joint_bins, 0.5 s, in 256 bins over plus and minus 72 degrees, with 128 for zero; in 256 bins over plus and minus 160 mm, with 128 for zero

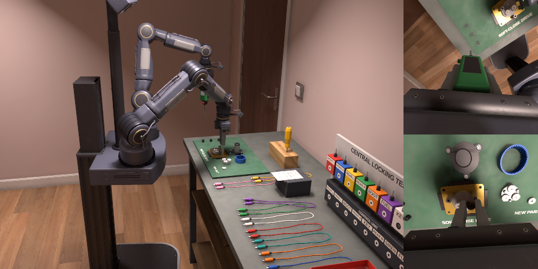R joints -34 62 6 77 -26 56 45, 461 117 84, 0 0 -100, 17 -99 0, 16. L joints -2 3 -9 101 -20 74 -33, 381 330 286, 0 0 -100, -51 -86 0, 42. Torso joints 586. Base. Camera 271 -1690 830, 4 93 -36, 100 -4 1

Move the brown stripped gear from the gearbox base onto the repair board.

148 115 126 141 124 123 111 0 131 128 130 129 127 127 40 74 129 128 128 128
